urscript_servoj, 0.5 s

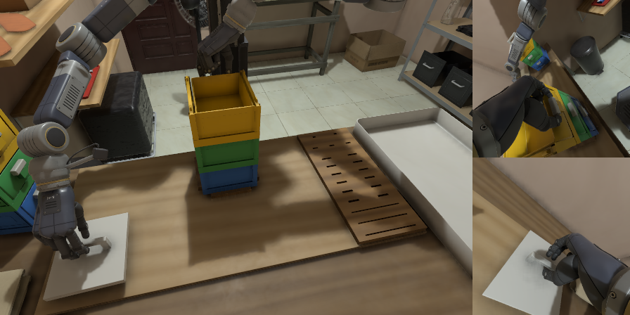R joints 55 62 -82 41 83 -35 -26, 637 -461 91, 9 1 -100, 100 5 9, 26, tips 15 26 124, 23 67 125, 6 67 125, -10 41 66, -22 39 60. L joints 15 86 -89 111 77 -56 6, 324 -103 285, 11 1 -99, 1 100 1, 28, tips 15 -17 124, 15 -76 125, 6 -45 63, -10 -43 56, -22 -42 51. Torso joints 703. Base. Camera 980 -164 627, -70 12 -70, 19 98 -2
servoj([0.9601, 1.0867, -1.4301, 0.7226, 1.4543, -0.6050, -0.4533]) # right
rq_move(186) # right
set_thumb([0.015, 0.026, 0.124]) # right
set_index([0.023, 0.067, 0.125]) # right
set_middle([0.006, 0.067, 0.125]) # right
set_ring([-0.010, 0.041, 0.066]) # right
set_little([-0.022, 0.039, 0.060]) # right
servoj([0.2647, 1.5037, -1.5594, 1.9375, 1.3399, -0.9776, 0.1048]) # left
rq_move(180) # left
set_thumb([0.015, -0.017, 0.124]) # left
set_index([0.015, -0.076, 0.125]) # left
set_middle([0.006, -0.045, 0.063]) # left
set_ring([-0.010, -0.043, 0.056]) # left
set_little([-0.022, -0.042, 0.051]) # left
set_torso([0.703])
set_base([0.000, 0.000, 0.0000])

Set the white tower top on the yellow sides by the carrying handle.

servoj([0.9489, 1.0741, -1.4284, 0.6959, 1.4715, -0.5879, -0.4826]) # right
rq_move(184) # right
set_thumb([0.015, 0.025, 0.124]) # right
set_index([0.023, 0.068, 0.125]) # right
set_middle([0.005, 0.068, 0.125]) # right
set_little([-0.021, 0.039, 0.060]) # right
servoj([0.3199, 1.6197, -1.4275, 2.0256, 1.4449, -1.0641, 0.2176]) # left
rq_move(159) # left
set_thumb([0.015, -0.011, 0.124]) # left
set_index([0.015, -0.082, 0.125]) # left
set_middle([0.006, -0.044, 0.073]) # left
set_ring([-0.010, -0.041, 0.062]) # left
set_little([-0.022, -0.039, 0.057]) # left
set_torso([0.705])
set_base([0.000, 0.000, 0.0002])
